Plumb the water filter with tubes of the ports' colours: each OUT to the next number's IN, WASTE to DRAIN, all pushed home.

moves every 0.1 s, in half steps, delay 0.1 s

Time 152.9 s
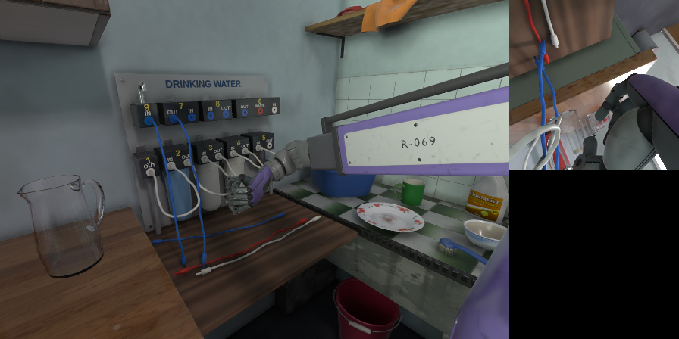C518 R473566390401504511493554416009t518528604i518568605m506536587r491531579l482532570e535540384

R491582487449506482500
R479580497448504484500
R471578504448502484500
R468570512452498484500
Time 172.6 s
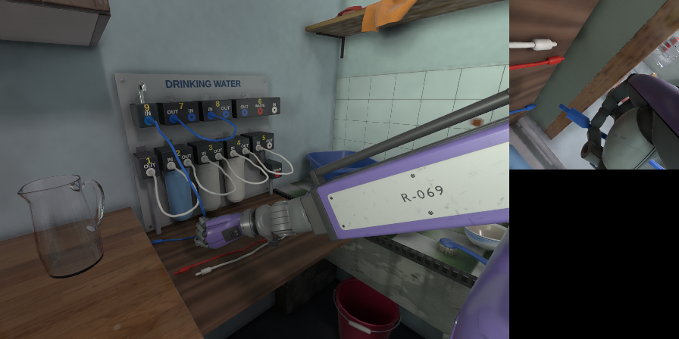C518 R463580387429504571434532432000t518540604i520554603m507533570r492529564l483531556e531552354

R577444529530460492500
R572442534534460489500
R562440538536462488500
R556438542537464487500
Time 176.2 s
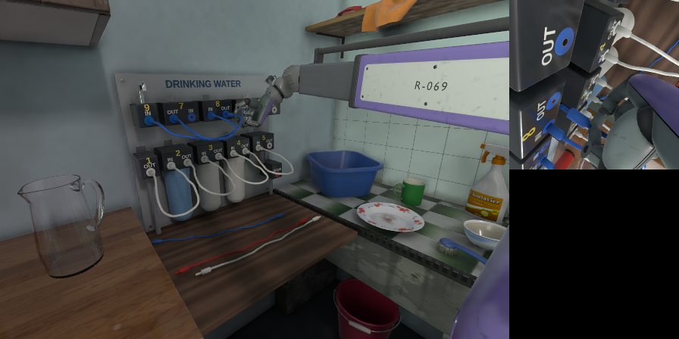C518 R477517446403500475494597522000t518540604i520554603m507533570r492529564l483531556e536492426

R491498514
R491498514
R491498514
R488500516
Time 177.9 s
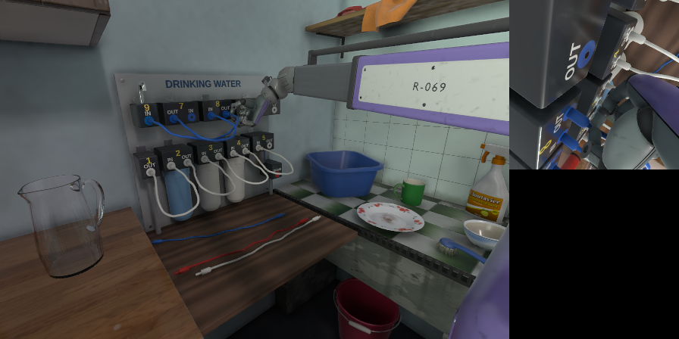C518 R474517450403500475494597522000t518540604i520554603m507533570r492529564l483531556e533492429

Rt504521483i505481482
Rt503519485i504483485m500500501r499500500l500500502
Rt501509494i501494494m500500506r500501506l501499505
Rt500494500i499508501m500502509r500501507l500500509
Rt499489501i498513502m500502510r499502512l500501510
Rt500486502i498514503r499502508
Rt500489502r499502506
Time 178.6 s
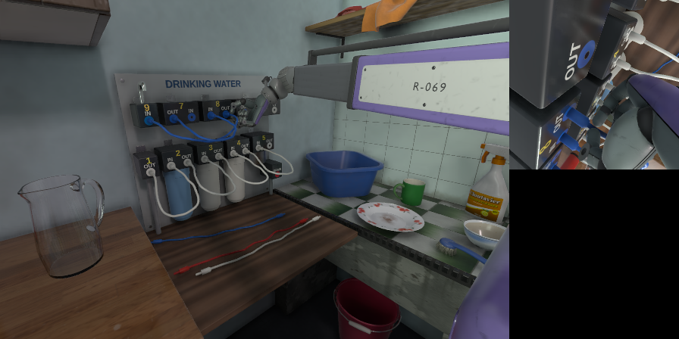C518 R474517450403500475494597522000t517533604i518563604m507534579r491530574l483531565e533492429

Rt500496499i499503500m499501503r500501502l500501502
Rt500500499m499501503l500501502
Rt500502499i500499500l500501503
Rm500501503
R513498501m500501503l500500502
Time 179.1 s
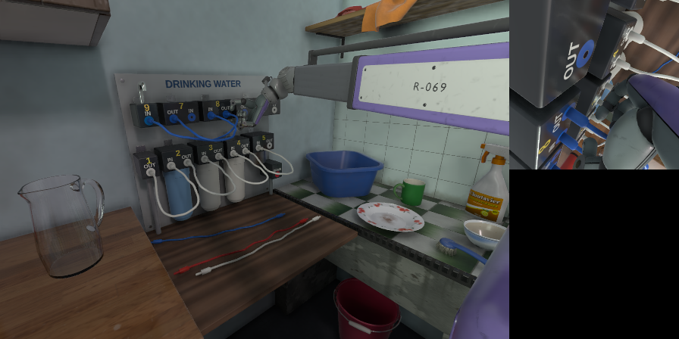C518 R474517450403500475494597522009t518528604i517568605m506535583r491532578l482532569e533492429

R531498506
R546506495506502496500m500501502
R551522471513502486500
R545538442521502479500
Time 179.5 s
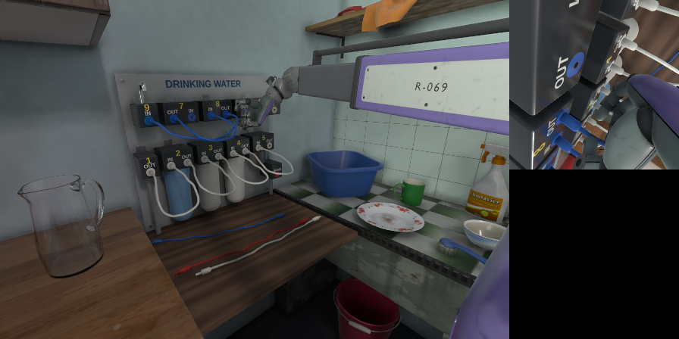C518 R481518450403503476496597525009t518528604i517568605m506536586r491532579l482532570e539493426

R533552416525500474500
R517562402526498473500
R503566400527496471500
R490566405529494472500
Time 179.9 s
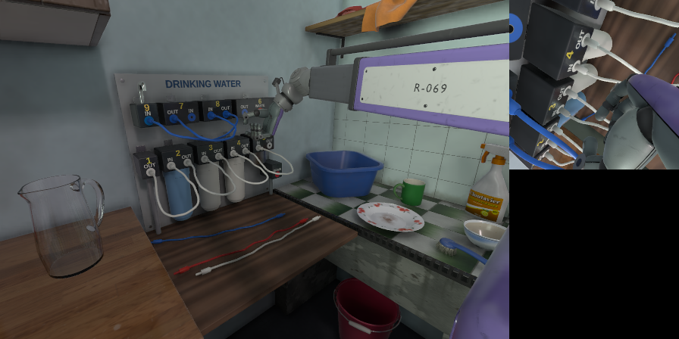C518 R486531433405524478513590542009t518528604i517568605m506536587r491532579l482532570e539497402

R478564406529494472500
R467564411529492472500
R458564416530488470500
R448564423530488470500
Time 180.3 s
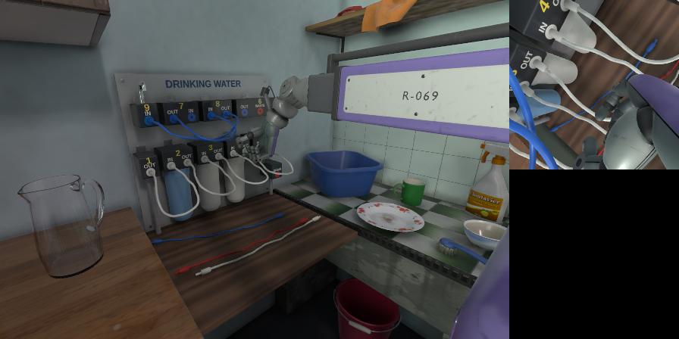C518 R481545414414547481527575561009t518528604i517568605m506536587r491532579l482532570e529504379

R439566427530486470500
R430564436530484470500
R424564446532484471500
R418564457532484471500
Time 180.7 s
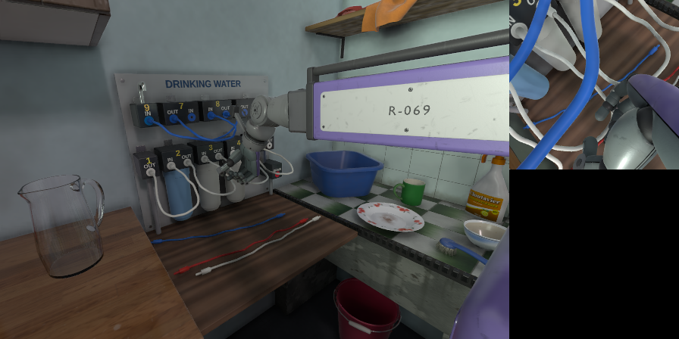C518 R469560400428568485534553578009t518528604i517568605m506536587r491532579l482532570e511512363

R416564467531484472500
R411566478531482472500
R409568491532482475500
R409568506531482477500
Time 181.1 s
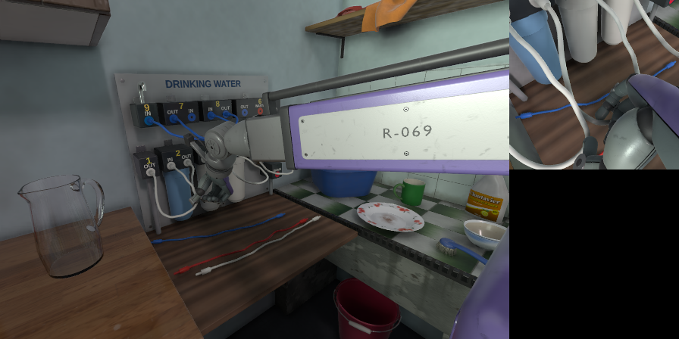C518 R451575394445583495531527591009t518528604i517568605m506536587r491532579l482532570e490525355

R413568521531482477500
R414572537530484479500
R421574551528484482500
R433572562527486486500m500499500
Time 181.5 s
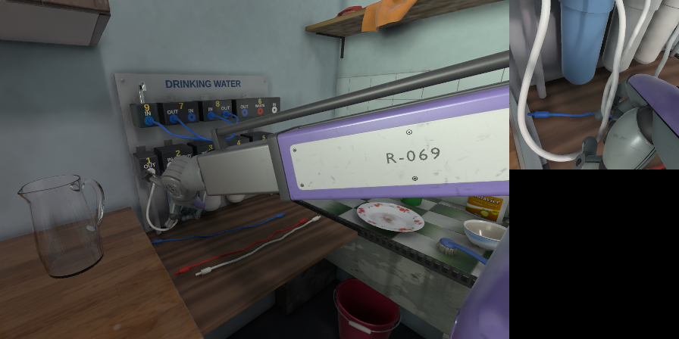C518 R433589400459591508522502598009t518528604i517568605m506537587r491532579l482532570e469540357

R449570567524488487500t499499500
R461570559518490491500
R470568545i500498499m500498499
R478562527
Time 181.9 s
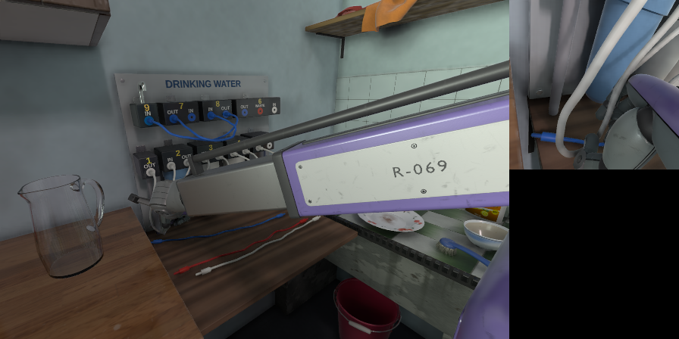C518 R425599414464591519514485598007t518532601i517570606m506538588r491532579l482532570e461552365

Rt499498502i501495498m500498498r500499498l500500499
R483548503t499500502i501491497m501498496r500499496l501499497
R495506502500500500500t500503501i502488495r500499496l501499496
Rm501498496r500499496l502499496
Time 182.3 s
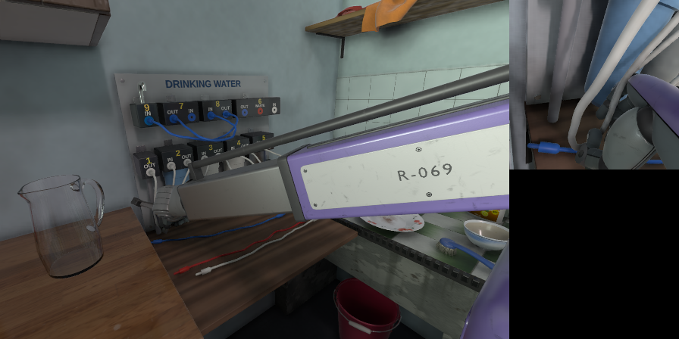C518 R424600417463590521515483597001t519538598i518569604m506538585r491531576l482532568e462553366

Rt500501502i502490497m500498496r500499496l502500496
Rt499501502i501491497m500498496r500499496l501500496
R496516500495498496500t499501501i501491497m500499496r500499496l501499496
Rt499502501i501491497m501499496r500499496l500499496
